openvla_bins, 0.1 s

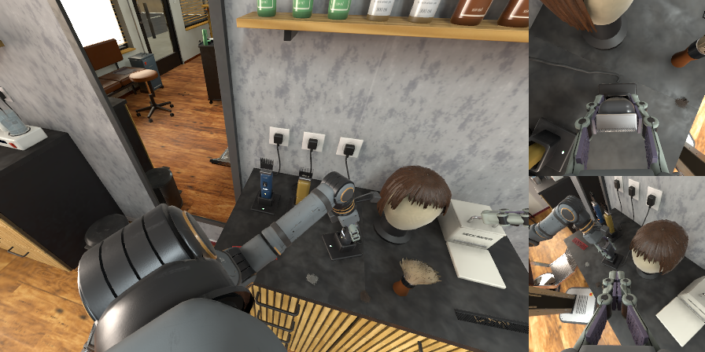R 472 85 460, -54 14 83, 79 -26 56, 0. L 277 170 714, 41 62 67, 17 67 -72, 43. Camera 710, 0 -74 -68

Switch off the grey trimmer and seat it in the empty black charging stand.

128 128 128 128 128 128 0 128 128 128 128 128 128 81
